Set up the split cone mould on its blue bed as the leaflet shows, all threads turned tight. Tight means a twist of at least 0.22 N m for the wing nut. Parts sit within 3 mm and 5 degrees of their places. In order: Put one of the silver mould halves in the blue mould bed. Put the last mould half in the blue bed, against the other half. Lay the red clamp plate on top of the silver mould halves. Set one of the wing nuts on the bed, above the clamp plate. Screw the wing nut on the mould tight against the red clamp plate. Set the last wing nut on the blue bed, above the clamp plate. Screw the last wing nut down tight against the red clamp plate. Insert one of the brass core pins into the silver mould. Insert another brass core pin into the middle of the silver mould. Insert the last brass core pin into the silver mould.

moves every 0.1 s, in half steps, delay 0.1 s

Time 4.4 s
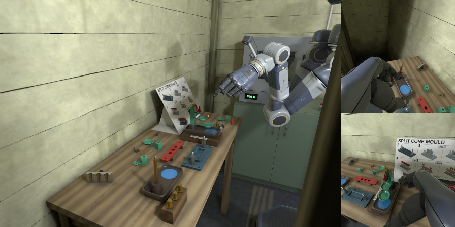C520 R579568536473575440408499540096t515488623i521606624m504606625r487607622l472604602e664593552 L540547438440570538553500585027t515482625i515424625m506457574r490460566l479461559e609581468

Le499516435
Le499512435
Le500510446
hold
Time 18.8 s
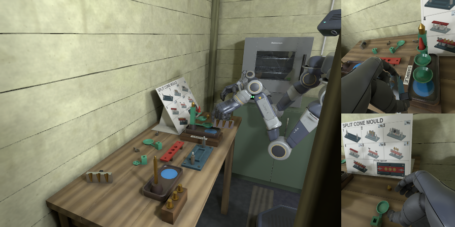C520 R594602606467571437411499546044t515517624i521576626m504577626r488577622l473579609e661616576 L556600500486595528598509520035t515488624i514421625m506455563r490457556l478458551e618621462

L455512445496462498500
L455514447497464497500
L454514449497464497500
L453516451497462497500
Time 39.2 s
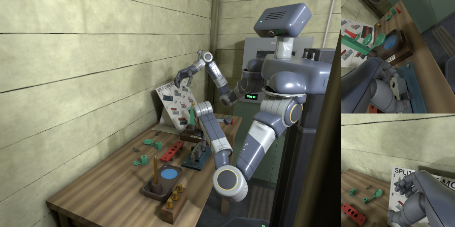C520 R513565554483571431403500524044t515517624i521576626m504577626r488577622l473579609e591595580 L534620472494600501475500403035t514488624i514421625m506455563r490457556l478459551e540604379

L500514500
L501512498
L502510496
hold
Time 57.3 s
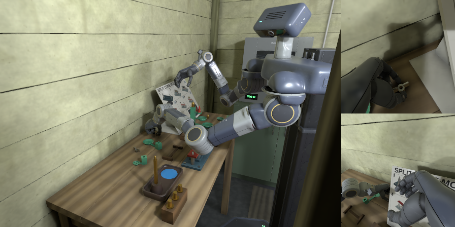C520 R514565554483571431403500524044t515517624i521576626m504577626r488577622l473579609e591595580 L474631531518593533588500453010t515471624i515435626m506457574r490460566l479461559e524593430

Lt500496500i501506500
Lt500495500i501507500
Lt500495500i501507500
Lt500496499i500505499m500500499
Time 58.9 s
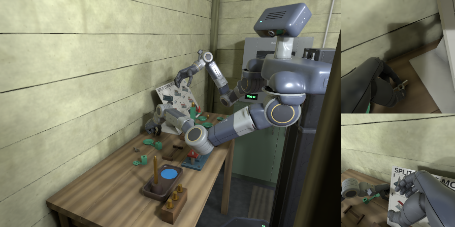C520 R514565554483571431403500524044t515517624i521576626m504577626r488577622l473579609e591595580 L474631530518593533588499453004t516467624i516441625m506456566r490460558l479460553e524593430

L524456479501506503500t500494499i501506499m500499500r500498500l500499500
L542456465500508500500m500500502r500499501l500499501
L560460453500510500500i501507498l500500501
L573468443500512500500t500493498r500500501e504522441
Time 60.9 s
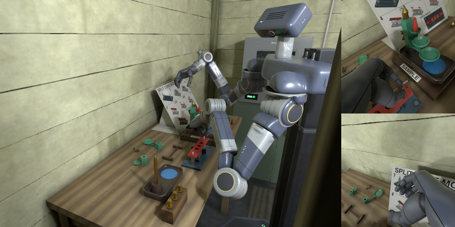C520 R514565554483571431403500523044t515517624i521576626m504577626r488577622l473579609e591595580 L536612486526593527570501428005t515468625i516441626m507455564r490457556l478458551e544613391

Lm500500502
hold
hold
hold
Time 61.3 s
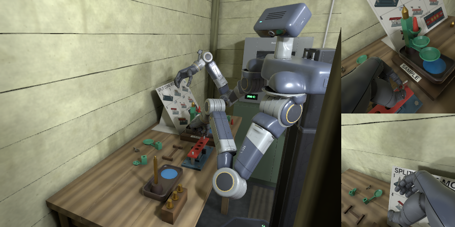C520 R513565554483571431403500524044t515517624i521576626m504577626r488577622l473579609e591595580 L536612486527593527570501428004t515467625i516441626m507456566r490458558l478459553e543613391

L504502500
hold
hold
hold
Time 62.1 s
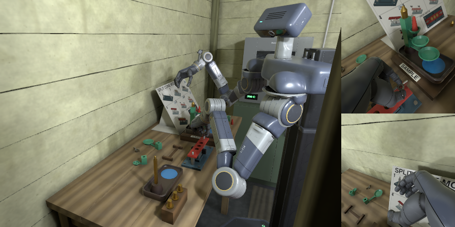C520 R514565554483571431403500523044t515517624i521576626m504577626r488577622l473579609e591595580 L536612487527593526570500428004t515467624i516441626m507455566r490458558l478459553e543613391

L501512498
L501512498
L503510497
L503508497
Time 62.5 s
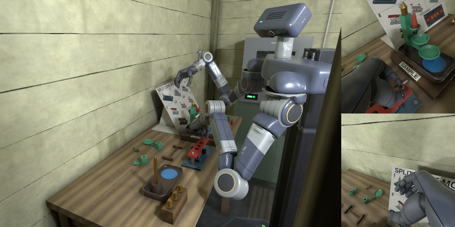C520 R513565554483571431403500524044t515517624i521576626m504577626r488577622l473579609e591595580 L536614487527593526570500428004t515467624i516441626m507455566r490458558l478459553e545614391

hold
Lr500500501l501500501
Lt501493498i501509497
Lt501492498i501510497m500500499r500500499l500500499
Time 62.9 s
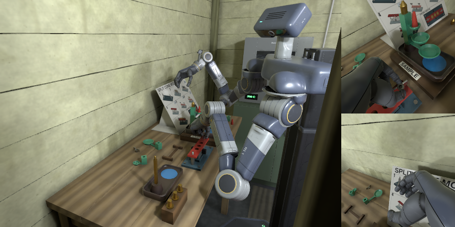C520 R513565554483571431403500524044t515517624i521576626m504577626r488577622l473579609e591595580 L536615487527593526570500428004t515467624i516440626m507455566r490458559l478459553e546615391

Lt501493498i501508498l500500499
Lt500498499i500502499r500500499
Lt500501500i500499500m500500501r500500501l500500501
Lt500502500i500498500
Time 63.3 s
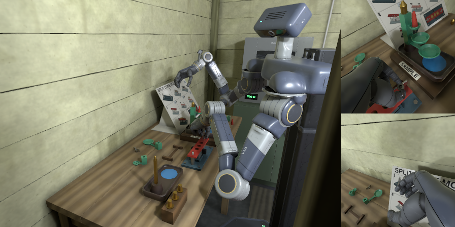C520 R513565554483571431403500524044t515517624i521576626m504577626r488577622l473579609e591595580 L536615487527593526570500428004t516467624i515440626m507455565r490458558l478459553e546615391

Lt500503500i500497500
Lt500504500i500496500
Lt500502500
Lt500501500m500500502r500500502l501501502
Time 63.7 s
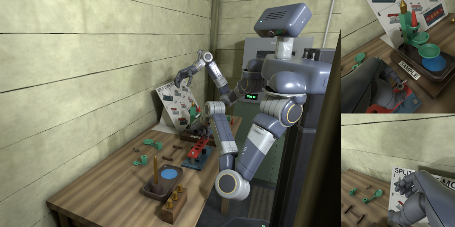C520 R513565554483571431403500524044t515517624i521576626m504577626r488577622l473579609e591595580 L536615487527593526570500428009t515470624i516437626m507455566r490458559l478459554e546615391

L504500500t500503500i500497500r500500503l501502503
L516498504m500500502r499499503
L527496507t500503500i500497499m500500502r500500502l500501503
L538498498t500503500i499497499m500500502r500500502e498502504
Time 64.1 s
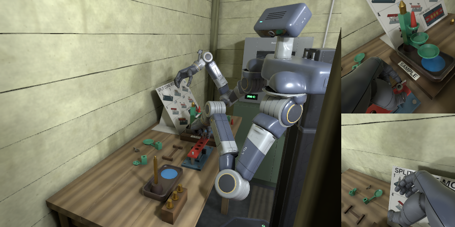C520 R513565554483571431403500524044t515517624i521576626m504577626r488577622l473579609e591595580 L538615487527593526570500428014t515473624i516433626m507455568r490458562l479461556e546615392

L538500485t500504500i499497500m500500502e511506494
L533502472t500504500i500497500m499500502r500500502l500500501e524510484
L524502462t500505500i501497500m499500502r500501501l500500501
L510502459t500504500m500500502r500501501
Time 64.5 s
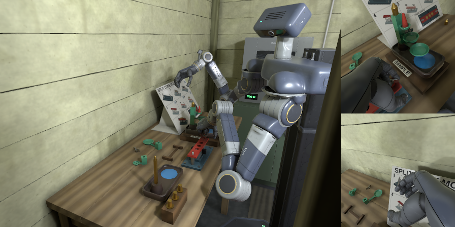C520 R513565554483571431403500524044t515517624i521576626m504577626r488577622l473579609e591595580 L544614485527593526570500428022t515477624i515426626m506456571r490458564l478461558e548616391

L497502460m500501503r500501501
L481502468500502500500m500501502
L467504476i498505499
L458504492498502499500
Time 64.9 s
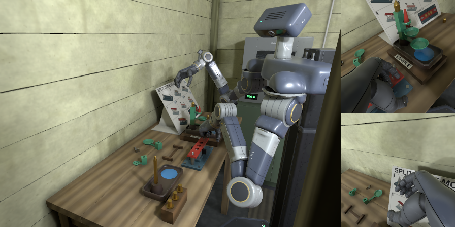C520 R514565554483571431403499524044t515517624i521576626m504577626r488577622l473579609e591595580 L545614478527593526569501427026t515481624i517423626m506456574r490459565l478461559e555618385

L458506507498504499500
L468506521498504499500i498499500
L479506530500504500500i498497501
L495504535500506500500
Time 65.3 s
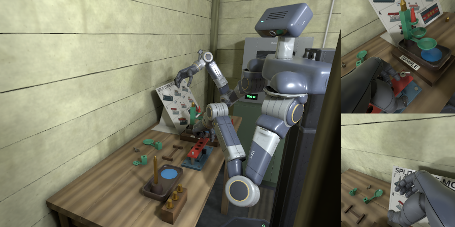C520 R514565554483571431403500523044t515517624i521576626m504577626r488577622l473579609e591595580 L538614479528593525566500425024t515481624i515428625m506457574r490459565l478461559e551615385

L511502532500508500500i499496501
L525502523500508500500
L534502512500510500500i500497500e491496507
L536500497502512501500e500498496
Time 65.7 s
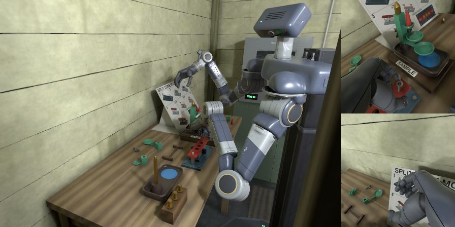C520 R513565554483571431403500524044t515517624i521576626m504577626r488577622l473579609e591595580 L538615485530593523562500422026t515481624i514425626m506457574r490459566l478461559e545614389

L532500485502512501500i501500500
L526502474501512498500i501502500
L514502465500512500500i502504500
L499502461500514500500i502506499
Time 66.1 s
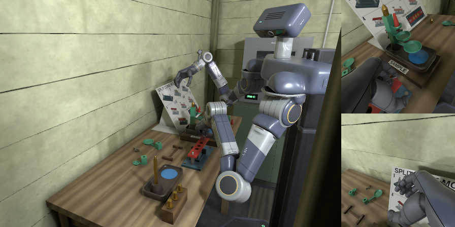C520 R513565554483571431403500524044t515517624i521576626m504577626r488577622l473579609e591595580 L544615483532593521555500417028t515481624i514420626m506457574r490459566l478461559e547614387

L485502462500514500500i501507499
L471502471500514500500i500507499
L462504482498512499500i499506500
L457504495498512499500i499505500
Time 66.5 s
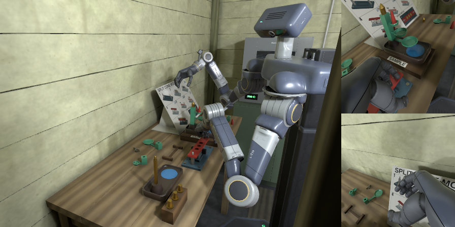C520 R514565554483571431403499523044t515517624i521576626m504577626r488577622l473579609e591595580 L543614477534592518546501411026t515481624i516424625m506457574r490459566l478461559e551614382

L458506509500514500500i499502500
L467506523500514500500i498499500
L478504532498512499500i498496500
L495504535500514500500i498495500
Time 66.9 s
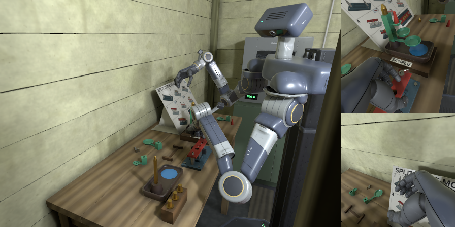C520 R514565554483571431403500523044t515517624i521576626m504577626r488577622l473579609e591595580 L535615478536592514536500407022t515481624i516431625m506457574r490459566l478461559e544610383

L511502532499514502500i499494500
L525502523499514502500i499494501e478486517
L532500511500516500500
L535502495501516498500i500495501
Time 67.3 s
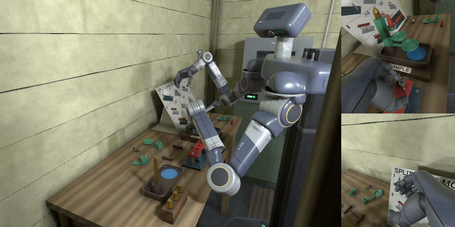C520 R513565554483571431403500524044t515517624i521576626m504577626r488577622l473579609e591595580 L536615485537593509525499403024t515481624i514427625m506457574r490459566l478461559e537607388

L531502482500516500500
L522502472502516501500i501500500
L510502465502516501500
L495502464500516500500i502504500
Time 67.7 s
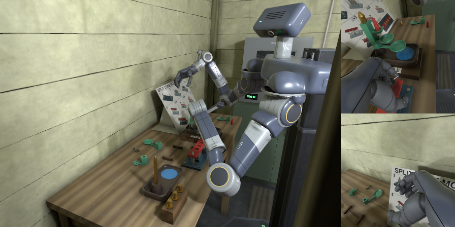C520 R513565554483571431403500524044t515517624i521576626m504577626r488577622l473579609e591595580 L541615482537593505514500401028t515481624i514420626m506457574r490459566l478461559e538607387

L481500466498516499500i501506499
L469500476500514500500i501508499
L462502487500514500500i500508499
L459504500500512500500i500507500
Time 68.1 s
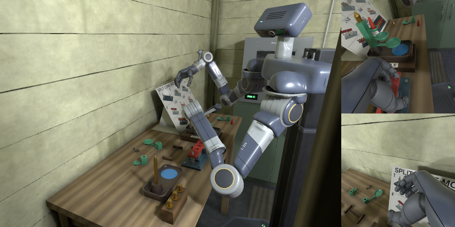C520 R514565554483571431403499523044t515517624i521576626m504577626r488577622l473579609e591595580 L539615476538592501502500400027t515481624i516422625m506457574r490459566l478461559e539606385

L460504514500512500500
L471504529499512502500
L485506537497510501500i498499500
L500506537498510499500i498496500
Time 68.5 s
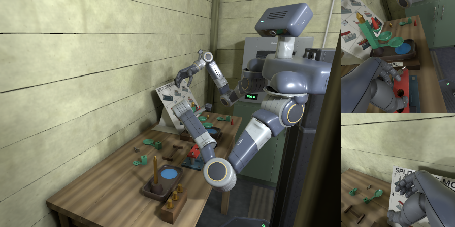C520 R514565554483571431403499523044t515517624i521576626m504577626r488577622l473579609e591595580 L532615478538592497491501400023t515481624i517431625m506457574r490459566l478461559e533602390

L515504532500510500500i498494500e481488527
L528502522501510503500i498493500
L536502508499508502500
L535502493500508500500i499494501
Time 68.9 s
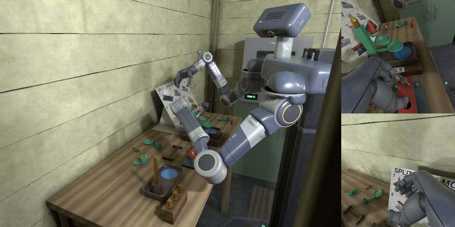C520 R513565554483571431403500524044t515517624i521576626m504577626r488577622l473579609e591595580 L533615485537593493483500402024t515481624i515429625m506457574r490459566l478461559e528600395

L534502481500508500500i500495501
L523502470500508500500
L510502465500508500500
L494502463500508500500i501503500
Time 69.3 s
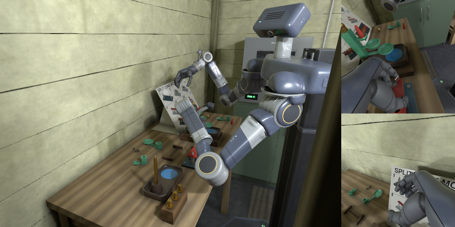C520 R513565554483571431403500524044t515517624i521576626m504577626r488577622l473579609e591595580 L539615482537593491477500403028t515481624i513420626m506457574r490459566l478461559e530602394

L481502468500506500500i502505500
L470502479i502506500
L465502490500502500500i501507499
L464502505500502500500i500508499e481480510
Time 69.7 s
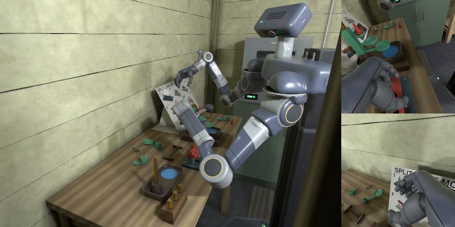C520 R514565554483571431403499523044t515517624i521576626m504577626r488577622l473579609e591595580 L536615476537593490474500404028t515481624i515420626m506457574r490459566l478461559e532602391

L465502518i499508499
L475504529
L490506535i498500500
L505506535
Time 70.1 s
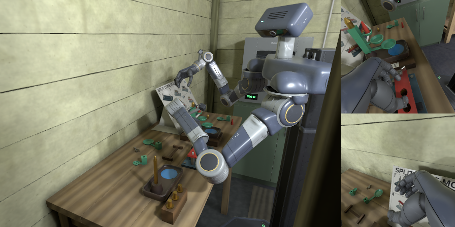C520 R514565554483571431403499523044t515517624i521576626m504577626r488577622l473579609e591595580 L531615479537592490472501404023t515481624i517430625m506457574r490459566l478461559e528598394

L520506530i498495501
L534504518i498494501
L538502502i498494501
L533500492i499494500
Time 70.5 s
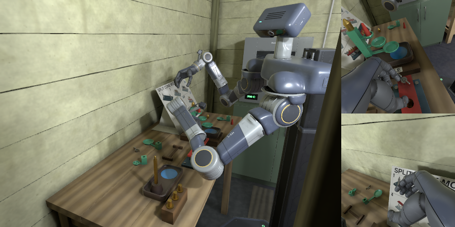C520 R513565554483571431403500524044t515517624i521576626m504577626r488577622l473579609e591595580 L533615485537592489472500404023t515481624i515430625m506457574r490459566l478461559e526598398

L528500485i500494500
L520500482
L513502479
L508502480i501502500e504498484
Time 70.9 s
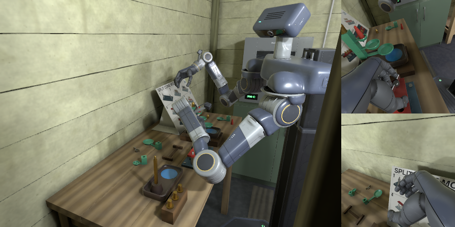C520 R513565554483571432403500524044t515517624i521576626m504577626r488577622l473579609e591595580 L537615483536593490473500404028t515481624i513420625m506457574r490459566l478461559e528601396

L506502479i502505500
L508502481i503508500
L507502483i503511500
L505502483i504513500
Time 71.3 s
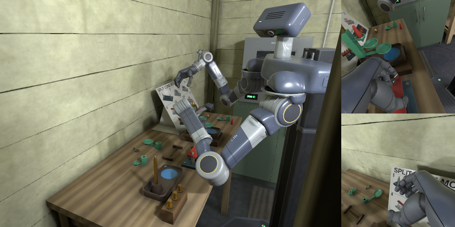C520 R514565555483571431403500524044t515517624i521576626m504577626r488577622l473579609e591595580 L538615480536593490473500404030t515481624i513416625m506457574r490459566l478461559e530601393

L503502482i504516500
Li504518500
Li504521499
Li504523498
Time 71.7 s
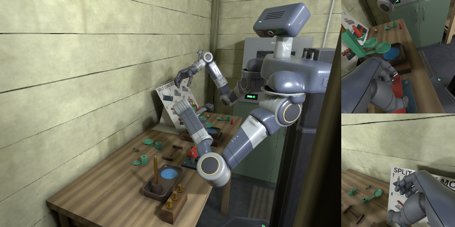C520 R514565555483571431403500524044t515517624i521576626m504577626r488577622l473579609e591595580 L538615479536593490473500404031t515481624i513414626m506457574r490459566l478461559e531601392

Li504525498
Li504527497
L503504486i505528496
L503504482i505529495
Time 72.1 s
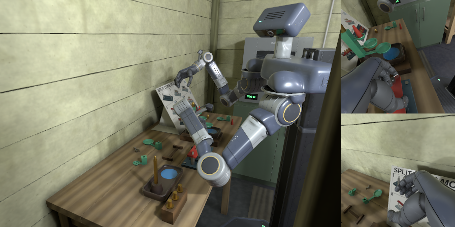C520 R514565555483571431403500524044t515517624i521576626m504577626r488577622l473579609e591595580 L538615480536593490473501404030t515481624i514416626m506457574r490459566l478461559e531601392

L503502477i504530495
L502502475i504532494
L501502472i504533493
L501502470i504535493
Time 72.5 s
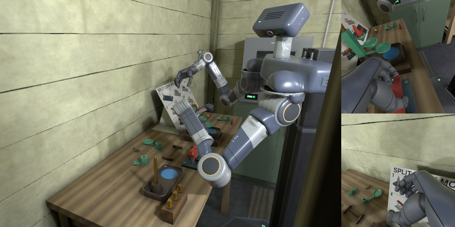C520 R514565555483571431403500524044t515517624i521576626m504577626r488577622l473579609e591595580 L538615479537593491473501404030t515481624i515416626m506457574r490459566l478461559e531602391

L501502472i504538492
L500502474i505540491
Li505541491
hold
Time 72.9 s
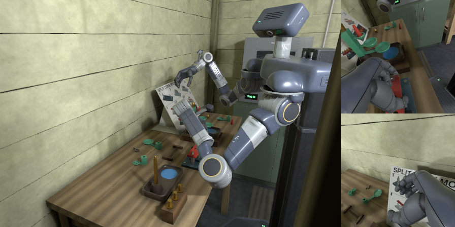C520 R514565555483571431403500524044t515517624i521576626m504577626r488577622l473579609e591595580 L538615478537593491473501404031t515481624i514413626m506457574r490459566l478461559e532602390

hold
hold
L503502488
L504502502
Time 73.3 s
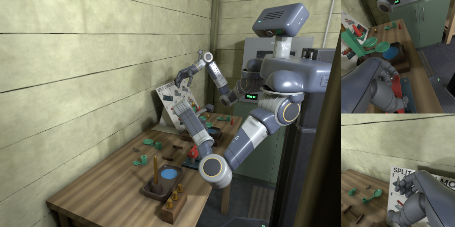C520 R514565555483571431403500524044t515517624i521576626m504577626r488577622l473579609e591595580 L538615478537593491473501404031t515481624i514413626m506457574r490459566l478461559e532602390

L505502513
L506498517
L501492518i504530491
L496488516
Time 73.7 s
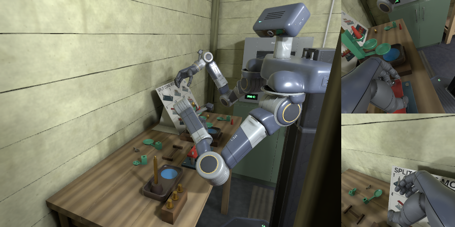C520 R514565554483571432403500524044t515517624i521576626m504577626r488577622l473579609e591595580 L539615482537593490473500404023t515481624i516430625m506457574r490459566l478461559e530601394

L494490509i502519493
Li501513494
Li500509496
Li500506497
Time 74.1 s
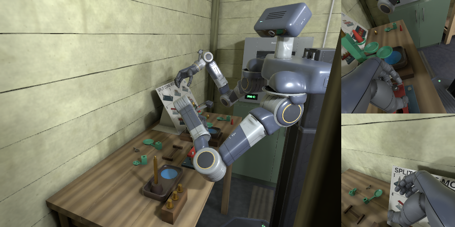C520 R514565554483571431403499524044t515517624i521576626m504577626r488577622l473579609e591595580 L539614484537592489472500404018t515481624i518440623m506457574r490459566l478461559e528599398

Li499503499
Li499501500
Li499499500
Li499497500
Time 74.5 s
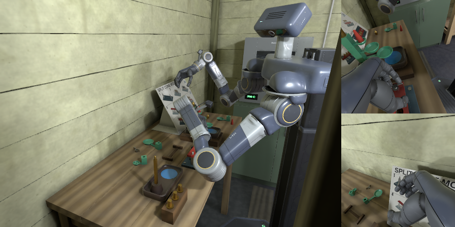C520 R514565554483571431403500524044t515517624i521576626m504577626r488577622l473579609e591595580 L539614484537592489472500404019t515481624i516438623m506457574r490459566l478461559e528599398

Li499495501
Li499494501
Li499492502
L501494498i499493501
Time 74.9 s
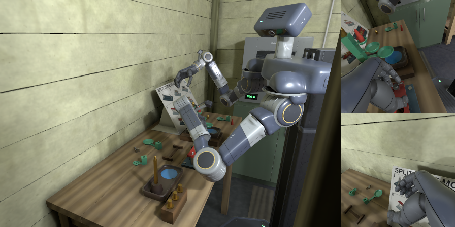C520 R513565554483571431403500524044t515517624i521576626m504577626r488577622l473579609e591595580 L538614484537592489473500404021t515481624i515433624m506457574r490459566l478461559e528599397

L501486498i500495501
L497480497500492500500
L491476496500484500500e491486490
L483480495500476500500
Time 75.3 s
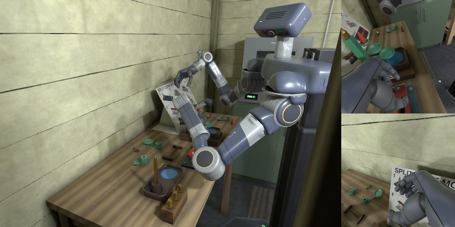C520 R513565554483571431403500524044t515517624i521576626m504577626r488577622l473579609e591595580 L537611484537592490475500403025t515481624i515425625m506457574r490459566l478461559e527598397

L476486497500470500500t500497500i500503500
L469492496500464500500t500495500i500505500
L463498496500462500500t500497500i500503500
L458502496500464500500t501485497i501515497m500500498r500500499l501499499
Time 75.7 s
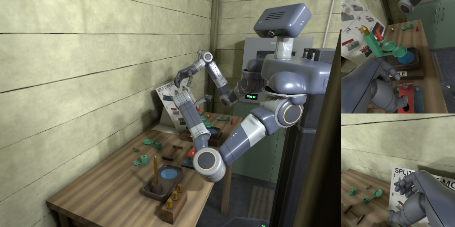C520 R513565554483571431403500524044t515517624i521576626m504577626r488577622l473579609e591595580 L532607484538592498496500400022t515479624i515428626m506457574r490459566l478461559e527597393

L456502497502464501500t500498500i500503500m500499500r500500501l501500500
L454504496502462501500t501487497i502514496m500500499r500500499l500500499
L452506496500462500500t499505501i499494501m500500501r500500501l500500501e507498483
L450506495499464502500
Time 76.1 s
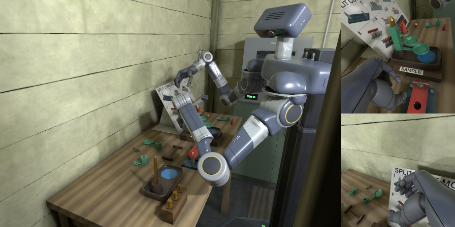C520 R514565554483571431403500523044t515517624i521576626m504577626r488577622l473579609e591595580 L522607484537592510524500403008t516470623i516437624m506456573r490459565l479461559e530599389

L448506496499464502500t499508502
L448508496500462500500
L445508497500462500500
L445508497499464502500
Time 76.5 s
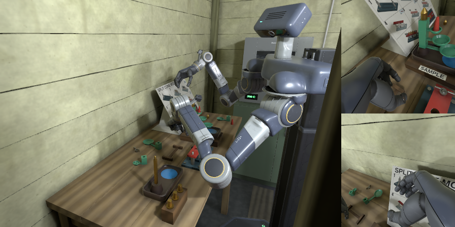C520 R514565554483571431403500524044t515517624i521576626m504577626r488577622l473579609e591595580 L510609484533592519550500414017t515475624i515431625m506456574r490459566l479461560e531599387

L445508497499464502500
L447510498500464500500
L447510498502462501500e495496502
L445510497499462502500
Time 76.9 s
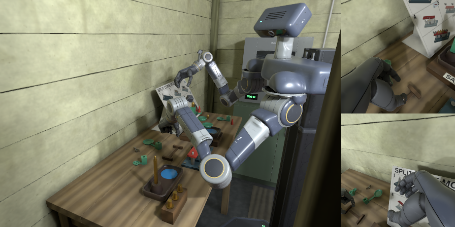C520 R513565554483571431403500524044t515517624i521576626m504577626r488577622l473579609e591595580 L498610484527592527572499431017t515476625i515431625m506456574r490459566l479461560e531599388

L444510494499462502500
L447510498500464500500
L447512498500464500500
L447510498501462503500
